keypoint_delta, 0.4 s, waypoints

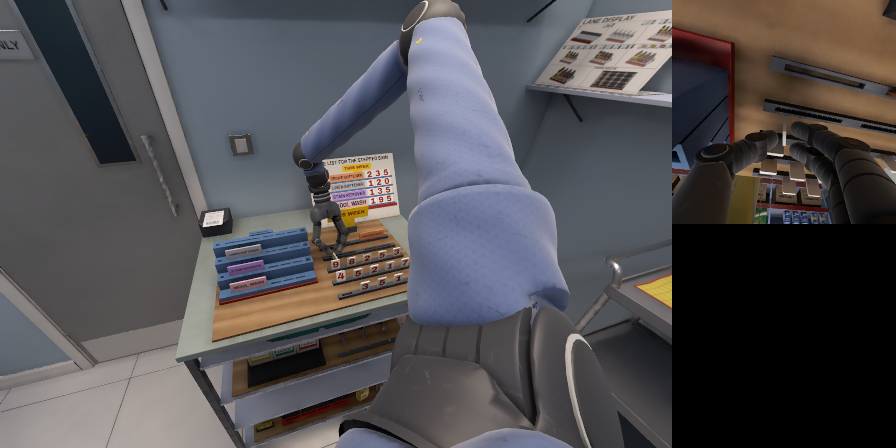R -12 592 729, 19 94 -29, 89 -4 46, 14, tips 0 -19 177, 15 18 178, -15 18 178. Base. Head -51 33. Camera 1517, 0 55 83, 100 0 0

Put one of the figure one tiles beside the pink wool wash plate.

R508525495497498495497500496t500500500i500500500m500500500 B500500500
